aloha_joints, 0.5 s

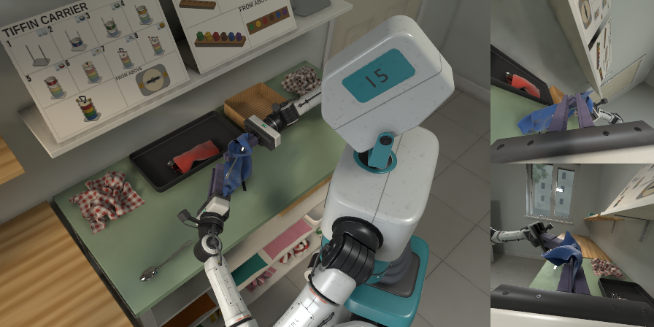R joints 79 62 -99 116 24 14 -130, 489 -44 969, 39 91 -11, 92 -40 0, 3. L joints 21 43 -30 113 -61 31 -2, 485 35 984, 37 -93 5, -45 -13 89, 18. Torso joints 289. Base. Camera 51 764 1942, 29 -61 -74, -90 -43 0
[0.371, 0.747, -0.517, 1.978, -1.072, 0.548, -0.031, 0.14, 1.373, 1.087, -1.730, 2.019, 0.421, 0.242, -2.262, 0.02, 0.289, 0.000, 0.000, 0.000]

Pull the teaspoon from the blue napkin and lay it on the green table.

[0.365, 0.597, -0.411, 1.794, -0.985, 0.854, -0.519, 0.17, 1.374, 1.087, -1.731, 2.019, 0.421, 0.242, -2.261, 0.03, 0.289, 0.000, 0.000, 0.000]
